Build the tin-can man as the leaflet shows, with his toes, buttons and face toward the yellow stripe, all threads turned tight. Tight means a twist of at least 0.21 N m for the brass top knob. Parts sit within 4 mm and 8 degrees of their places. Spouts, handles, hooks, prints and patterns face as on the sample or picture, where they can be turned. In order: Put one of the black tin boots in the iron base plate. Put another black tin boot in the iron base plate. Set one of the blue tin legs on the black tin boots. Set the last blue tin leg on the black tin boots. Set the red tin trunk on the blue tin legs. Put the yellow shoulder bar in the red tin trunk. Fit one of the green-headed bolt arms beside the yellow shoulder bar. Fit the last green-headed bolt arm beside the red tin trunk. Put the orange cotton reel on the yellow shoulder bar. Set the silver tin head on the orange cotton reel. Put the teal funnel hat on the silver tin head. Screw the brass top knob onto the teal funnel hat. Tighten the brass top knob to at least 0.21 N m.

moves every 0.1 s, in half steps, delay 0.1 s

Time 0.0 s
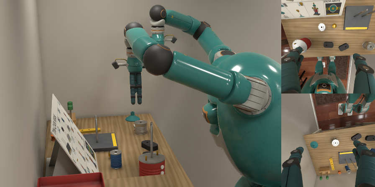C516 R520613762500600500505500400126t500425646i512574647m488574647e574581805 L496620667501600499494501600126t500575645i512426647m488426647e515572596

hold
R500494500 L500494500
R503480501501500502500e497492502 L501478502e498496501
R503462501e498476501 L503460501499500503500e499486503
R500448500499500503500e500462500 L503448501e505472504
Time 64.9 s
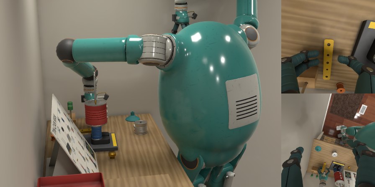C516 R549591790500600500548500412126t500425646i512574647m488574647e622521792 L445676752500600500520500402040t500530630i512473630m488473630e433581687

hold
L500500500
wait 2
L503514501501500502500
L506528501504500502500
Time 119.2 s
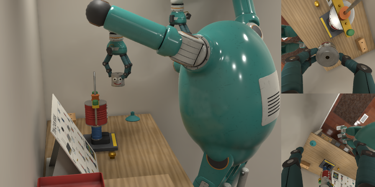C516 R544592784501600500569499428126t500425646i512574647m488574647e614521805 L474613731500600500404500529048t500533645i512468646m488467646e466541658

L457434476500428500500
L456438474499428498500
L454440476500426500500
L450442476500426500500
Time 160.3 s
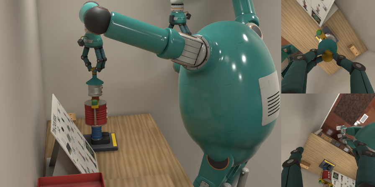C516 R544591784500600500569500428126t500425646i512574647m488574647e614521805 L454604712500600500426500567019t500519644i512484646m488481646e467547638

L502500499498612501500e498506501
L500500500500614500500
L500500500500614500500
L502500499498614501500
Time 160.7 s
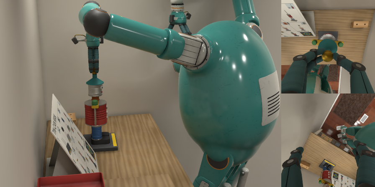C516 R544591784500600500569500428126t500425646i512574647m488574647e614521805 L454604712500600500501500600019t500519644i512483646m488481646e466549638

L502500499498614501500e497506499
L502500499500612500500
L502500499500612500500
L501500497501614502500
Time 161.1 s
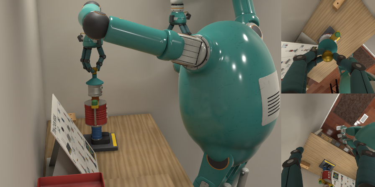C516 R544591784500600500569500428126t500425646i512574647m488574647e614521805 L454604712500600500582500558019t500519644i512484646m488481646e465551637

L499500498501616502500e499504498
L499500498498612501500
L500500500498614501500
L500500500498614501500
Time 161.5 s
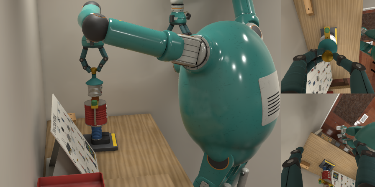C516 R544591784500600500569500428126t500425646i512574647m488574647e614521805 L454604711500600500597500477019t500519644i512483646m488481646e464553637

L499500498501614502500e499506498
L499500498501612502500
L499500498498588501500t500480492
L500500500498542501500
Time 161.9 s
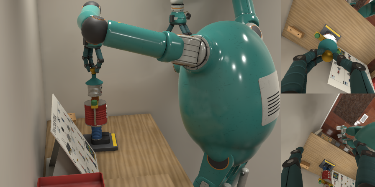C516 R544591784500600500569500428126t500425646i512574647m488574647e614521805 L454604711500600500556500417019t500519644i512483646m488481646e464555637

L500500500500510500500
hold
hold
Lt500490497i500508498m500509497
Lt500500499i500501500m500501500
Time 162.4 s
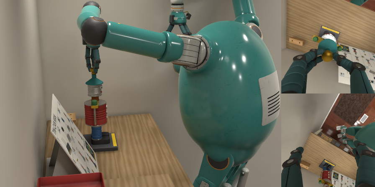C516 R544591784500600500569500428126t500425646i512574647m488574647e614521805 L454604711500600500539500408022t500520645i512483647m488480647e464555638

Lt500501500i500498500m500499500
Lt500503500i500497500m500497500
Li500497500m500497500
Lt500502500
Lt500501500
hold
L500500500500476500500t500499500i500500499
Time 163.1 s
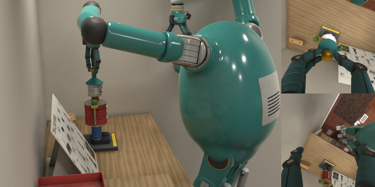C516 R544591784500600500569500428126t500425646i512574647m488574647e614521805 L454604711500600500539500408028t500523645i512479647m488477647e464555638

L500500500500430500500
L500500500502398499500e504488499
L500500500502386499500
L500498500500384500500
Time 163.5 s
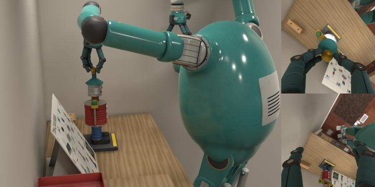C516 R544591784500600500569500428126t500425646i512574647m488574647e614521805 L454604711500600500588500452027t500522645i512479646m488477647e464553637

L501502502499384498500
L501500502502386499500e503490501
L500500500502386499500
L500498500500384500500
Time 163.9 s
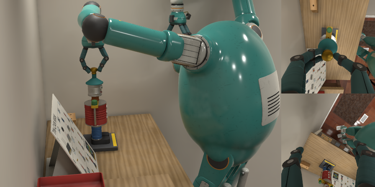C516 R544591784500600500569500428126t500425646i512574647m488574647e614521805 L454604711500600500594500535027t500522645i512479646m488477647e465552637

L500500500500386500500e504486502
L498500501502386499500
L498500501502386499500
L498500501499384498500
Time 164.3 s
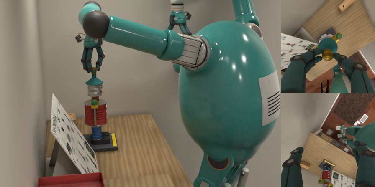C516 R544591784500600500569500428126t500425646i512574647m488574647e614521805 L454604712500600500536500593027t500522645i512479646m488477647e465550637

L500500500499384498500e504488502
L499500498500386500500t500500499
L499500498502384499500
L499502498502384499500
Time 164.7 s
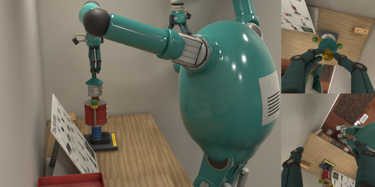C516 R544591784500600500569500428126t500425646i512574647m488574647e614521805 L454604712500600500462500592028t500523644i512479646m488477647e466548638

L499500498500384500500e506486501
L500500500499386498500t500499500
L500498500502384499500
L500500500502384499500
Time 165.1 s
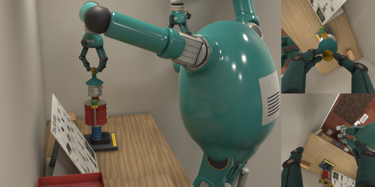C516 R544591784500600500569500428126t500425646i512574647m488574647e614521805 L454604711500600500405500531028t500523644i512479646m488477647e467546638

L499500498499384498500e506486501
L499500498499386498500t500499500
L502500499502384499500
L502502499502386499500t500501501i500499501m500502500
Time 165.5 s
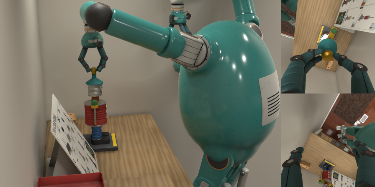C516 R544591784500600500569500428126t500425646i512574647m488574647e614521805 L454604711500600500414500449027t500522644i512479646m488477647e468543638

L500500500500386500500t500498500i500502500m500505499
L500500500500410500500t500492498i500507499m500509498e505486504
L500500500500456500500t500483494i500514496m500515495
Lt500482493i500514495m500515495
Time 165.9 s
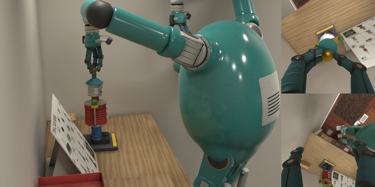C516 R544591784500600500569500428126t500425646i512574647m488574647e614521805 L454604711500600500469500405022t500520644i512481646m488480646e469542638

Li500513495m500514495
L500498500500526500500t500481492i500515494m500516494
L500498500500570500500i500515495
L500498500500600500500t500480492m500517494
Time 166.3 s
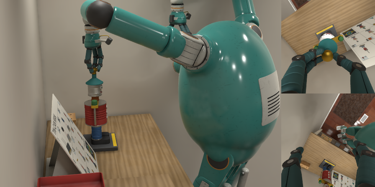C516 R544591784500600500569500428126t500425646i512574647m488574647e614521805 L454604711500600500449500414020t500519644i512482646m488481646e468542638

L500498500500612500500i500516495
L501498502500614500500t500480491i500516494
L501500502499614503500i500517494m500518493e498504501
L501500502499614503500t500479491
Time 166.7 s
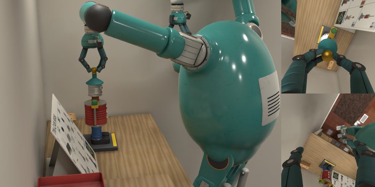C516 R544591784500600500569500428126t500425646i512574647m488574647e614521805 L454604711500600500405500470020t500519644i512482646m488481646e467544638

L501500502500614500500
L500500500500614500500
L500500500500614500500
L500500500498614501500e498504501
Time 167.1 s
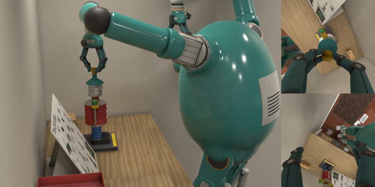C516 R544591784500600500569500428126t500425646i512574647m488574647e614521805 L454604711500600500420500560020t500519644i512482646m488482646e466547638

L501500502499614503500
L503500501501614502500
L502500499500614500500
L502500499498614501500
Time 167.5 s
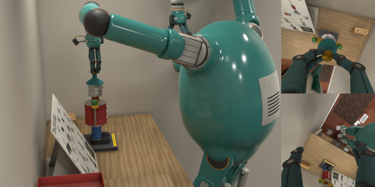C516 R544591784500600500569500428126t500425646i512574647m488574647e614521805 L454604712500600500493500600020t500519644i512482646m488482646e466549638

L502500499498612501500e498504501
L502500499500614500500
L502500499500614500500
L499500498500614500500
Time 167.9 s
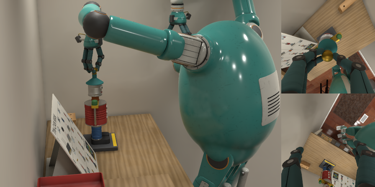C516 R544591784500600500569500428126t500425646i512574647m488574647e614521805 L454604712500600500562500579020t500519644i512482646m488482646e465550638

L499500498498614501500
L502500499501614502500e499504498
L502500499501614502500
L501500497498614501500
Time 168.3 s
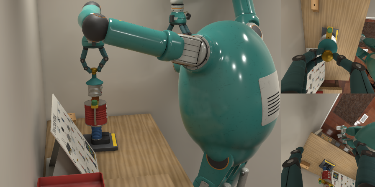C516 R544591784500600500569500428126t500425646i512574647m488574647e614521805 L454604711500600501600500495020t500519644i512482646m488482646e465553637

L499500498498614501500
L499500498500614500500e499506498
L499500498500614500500
L499498498500588500500
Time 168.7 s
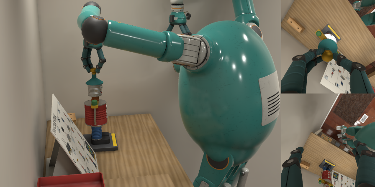C516 R544591784500600500569500428126t500425646i512574647m488574647e614521805 L454604711500600500563500422020t500519644i512482646m488482646e464554637

L500500500500544500500
hold
hold
Lt500485494i500513496m500513496
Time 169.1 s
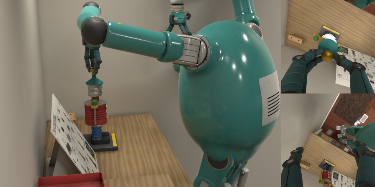C516 R544591784500600500569500428126t500425646i512574647m488574647e614521805 L454604711501600500547500412020t500519644i512482646m488481646e464555637

Lt500495499i500504499m500505499
Lt500501500i500499500m500499500
Lt500502500i500498500m500498500
L500500500t500503500i500497500m500497500
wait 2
Lt500500499
L500500500500492500500t500501500i500499500m500499500
L500500500500454500500
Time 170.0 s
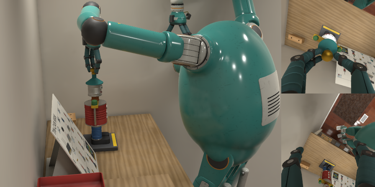C516 R544591784500600500569500428126t500425646i512574647m488574647e614521805 L454604711501600500548500412027t500523644i512478647m488478647e464555637

L500500500500412500500t500502501i500498500m500499500
L500500500500394500500m500499500e504486499
L501500502500390500500
L501498502500388500500
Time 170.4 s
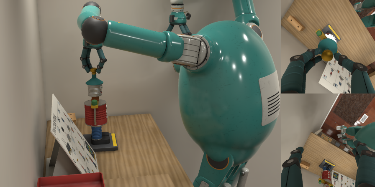C516 R544591784500600500569500428126t500425646i512574647m488574647e614521805 L454604711500600500586500448030t500524645i512476647m488477647e464554637

L501500502502388499500t500501500
L500500500502388499500e503488498
L500500500500388500500
L498500501500388500500
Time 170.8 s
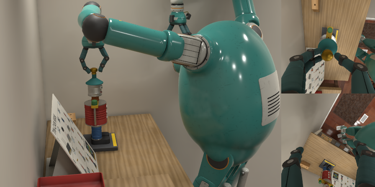C516 R544591784500600500569500428126t500425646i512574647m488574647e614521805 L454604711500600500596500528031t500525645i512476647m488476647e465552637

L498498501502390499500
L500500500502388499500e504488499
L500500500499388498500
L498500501499388498500
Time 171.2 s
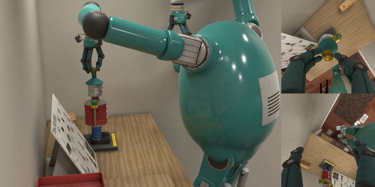C516 R544591784500600500569500428126t500425646i512574647m488574647e614521805 L454604711500600500534500594032t500525645i512476647m488476647e466549638

L498502501502388499500
L500500500502390499500e506488498
L500498500500390500500
L500498500500388500500
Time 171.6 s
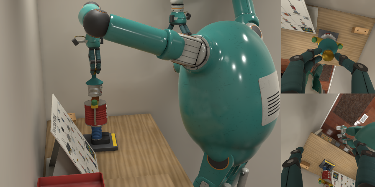C516 R544591784500600500569500428126t500425646i512574647m488574647e614521804 L454604712500600500454500589032t500525645i512476647m488476647e467547638

L499504498499388498500
L499500498502388499500e504488499
L500498500502388499500
L502500499500388500500
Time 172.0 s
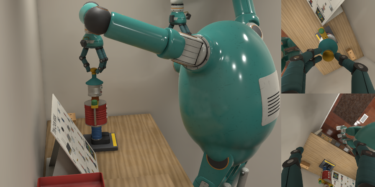C516 R543591784500600500569500428126t500425646i512574647m488574647e614521805 L454604711500600500403500525032t500525645i512476647m488476647e467545637

L499500498500388500500
L499500498502390499500e506488501
L500500500501388497500t500498500i500503500m500502500
L502498499501388497500t500497499i500503499m500504499
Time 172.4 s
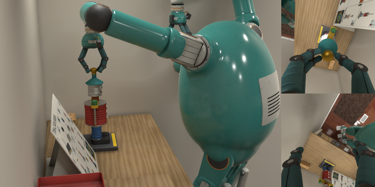C516 R544591784500600500569500428126t500425646i512574647m488574647e614521805 L454604711500600500411500454032t500525645i512476647m488476647e468544637

L500502500500396500500t500497500i500503500m500504500
L500500500500434500500t500496500i500505500m500505500
L500500500t500497501m500501500
Lt500501500i500505500
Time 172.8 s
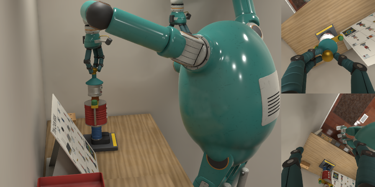C516 R544591784500600500569500428126t500425646i512574647m488574647e614521805 L454604711500600500461500408026t500522645i512479646m488479647e468542638

L500500500500500500500t500496499i500503499m500505499
Lt500487495i500509497m500512496
L500500500500508500500t500482493i500512495m500515495
L500500500500548500500e500498500
L500500500500592500500t500484494m500514495
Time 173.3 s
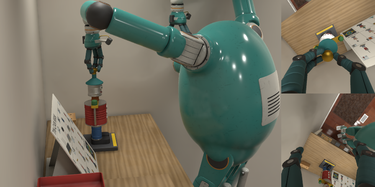C516 R544591784500600500569500428126t500425646i512574647m488574647e614521805 L454604711500600500461500408021t500520645i512482646m488481646e468543638

L500498500500612500500
L500498500501616502500
L498500501499616503500
L501500502498618501500e497506502
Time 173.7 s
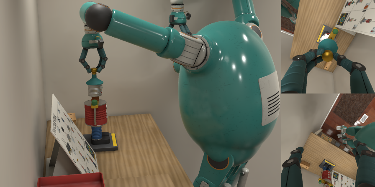C516 R544591784500600500569500428126t500425646i512574647m488574647e614521805 L454604711500600500408500461020t500520645i512483646m488482646e467544637

L501500502500618500500
L501498502500618500500
L500500500499618503500t500483493i500512496m500515495
L501500502499616503500e498506501
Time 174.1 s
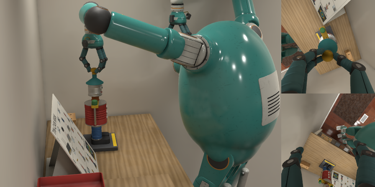C516 R544591784500600500569500428126t500425646i512574647m488574647e614521805 L454604711500600500411500546020t500520645i512483646m488482646e467547638

L503498501500616500500
L503500501500616500500t500482493
L500500500498618501500i500513496
L502500499498618501500i500513495m500515494e498504501
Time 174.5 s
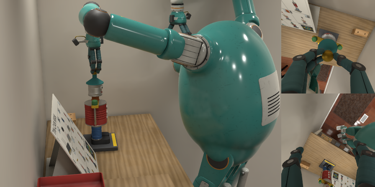C516 R544591784500600500569500428126t500425646i512574647m488574647e614521805 L454604712500600500488500599020t500520645i512483646m488482646e466549638

L502500499500618500500
L502500499500616500500
L502500499499616503500
L501500497499614503500
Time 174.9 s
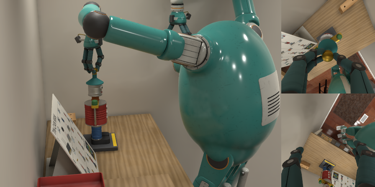C516 R544591784500600500569500428126t500425646i512574647m488574647e614521805 L454604712500600500568500573020t500520645i512483646m488482646e465551638

L501500497500590500500e499502498
L500500500500562500500
L500500500500550500500t500480492i500514495m500516494
L502498499500548500500t500479491
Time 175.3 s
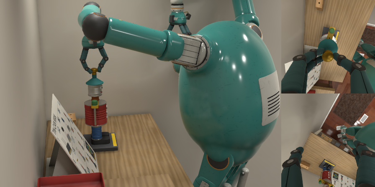C516 R544591784500600500569500428126t500425646i512574647m488574647e614521805 L454604712500600500598500522020t500520645i512483646m488482646e465552637

L502500499500546500500
L500500500498542501500m500517494
L500500500498528501500
hold
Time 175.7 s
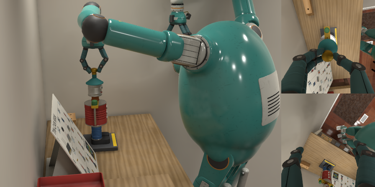C516 R544591784500600500569500428126t500425646i512574647m488574647e614521805 L454604711500600500600500493020t500520645i512483646m488482646e464553637

Lt500481492
hold
Lt500485494i500511496m500512496
Lt500495499i500504499m500504499
Lt500501500i500499500m500499500
Lt500502500i500498500m500498500
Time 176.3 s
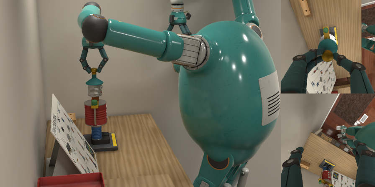C516 R544591784500600500569500428126t500425646i512574647m488574647e614521805 L454604711500600500599500489020t500520645i512482646m488482647e464553638

Lt500503500i500497500m500497500
Lt500503500m500497500
Li500498500
Lt500500499
Lt500500501i500501500m500501500
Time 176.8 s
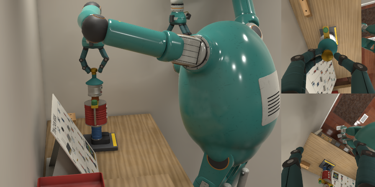C516 R544591784500600500569500428126t500425646i512574647m488574647e614521805 L454604711500600500599500488028t500524645i512478647m488477647e464553638

Lt500497499i500503499m500504499
Lt500493498i500507498m500507498
Lt500486495i500512496m500512496
Lt500481493i500515495m500515495
Lt500486495i500511496m500511496
L500498500500502500500t500486495i500512496m500512496
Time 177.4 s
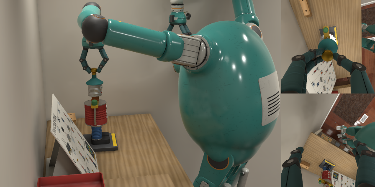C516 R544591784500600500569500428126t500425646i512574647m488574647e614521805 L454605711500600500599500488020t500519644i512481646m488482646e464553638

L500498500500510500500
L500498500500518500500
L502498499500524500500t500485494i500513496
L502498499501524502500t500482493i500515495m500514495
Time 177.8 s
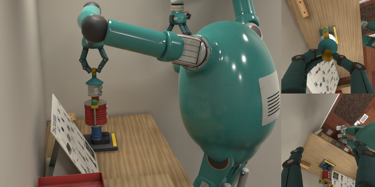C516 R544591784500600500569500428126t500425646i512574647m488574647e614521805 L454605711500600500597500477020t500519644i512481646m488482646e464553638

L500498500501524502500t500480492i500517494m500516494
L500498500500524500500t500479491i500519493m500517494
L500498500500524500500m500516494
L501498502500524500500t500480491
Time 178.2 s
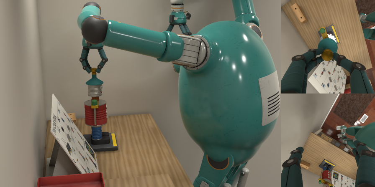C516 R544591784500600500569500428126t500425646i512574647m488574647e614521805 L454604711500600500592500461020t500519644i512481646m488483646e464554637

L501498502500526500500
L501498502500524500500e503494501
L500500500500514500500
hold
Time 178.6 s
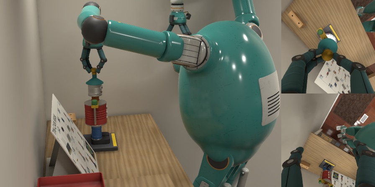C516 R544591784500600500569500428126t500425646i512574647m488574647e614521805 L454604711500600500585500448019t500519644i512480646m488484646e464553637

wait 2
Lt500485494i500515495m500511496
Lt500495499i500505499m500504499
Lt500501500i500499500m500499500
Lt500502500i500498500m500498500
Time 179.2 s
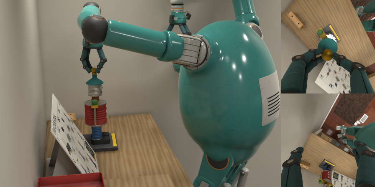C516 R544591784500600500569500428126t500425646i512574647m488574647e614521805 L454604711500600500585500448021t500520645i512480647m488483646e464554637

Lt500503500i500497500m500497500
hold
hold
Lt500500499
L500498500500496500500t500502501i500501500m500499500
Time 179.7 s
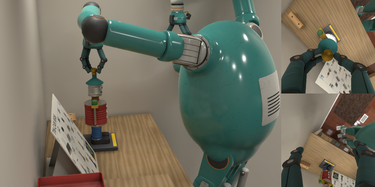C516 R544591784500600500569500428126t500425646i512574647m488574647e614521805 L454604711500600500585500447027t500523644i512477647m488480646e464554637

L500498500500472500500t500498500i500503499m500502499
L500500500500450500500t500494499i500506498m500506498
L500500500500462500500t500486496i500511497m500511497
L500500500500486500500t500481493i500515495m500515495
